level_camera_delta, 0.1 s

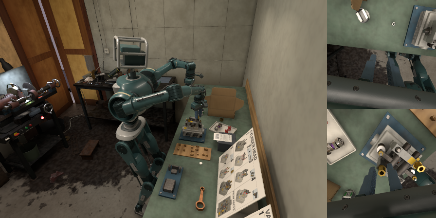R 211 730 1117, 0 100 0, -83 0 -55, 24. L 174 629 1317, 1 100 0, -39 0 -92, 24. Base. Camera 882, -3 51 86, 100 6 0

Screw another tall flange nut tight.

R500500500500441500500 L500500500 B500500500
